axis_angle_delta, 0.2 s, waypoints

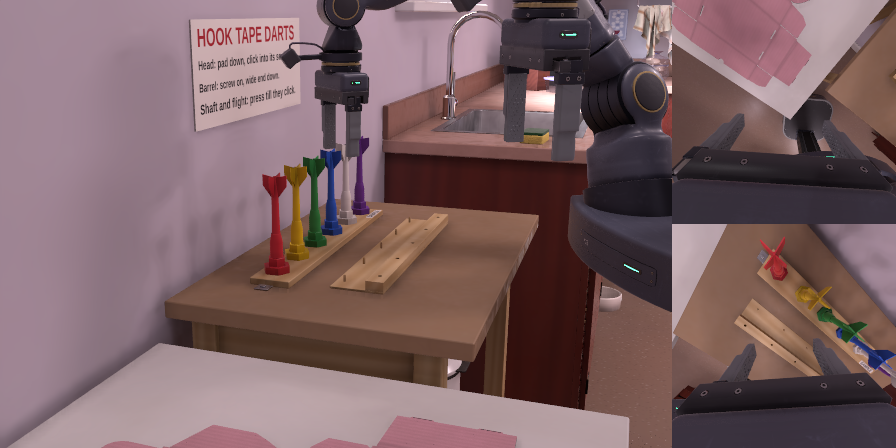R 541 -245 1055, 0 0 -100, 25 -97 0, 80. L 430 270 1140, 0 0 -100, 0 -100 0, 110. Camera 781 1034 1266, -17 -95 -26, -98 18 0

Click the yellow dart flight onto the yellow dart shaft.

right position: -2.8 1.7 0.1; rotation: 0.03 1.00 0.02 0.3
left position: 0.0 0.0 0.0
